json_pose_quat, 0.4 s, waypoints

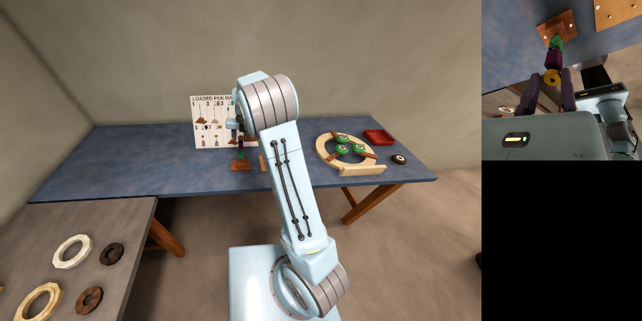R 594 127 1031, -1 0 -100, -17 -99 0, 33. Camera 19 180 1508, 67 -5 -74, -7 -100 0
{"arm": {"position": [0.594, 0.127, 1.031], "rotation": [0.002, -0.996, 0.086, 0.007], "gripper": 0.033}}

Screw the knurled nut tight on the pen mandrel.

{"arm": {"position": [0.594, 0.126, 1.031], "rotation": [0.000, -0.996, 0.089, 0.007], "gripper": 0.034}}
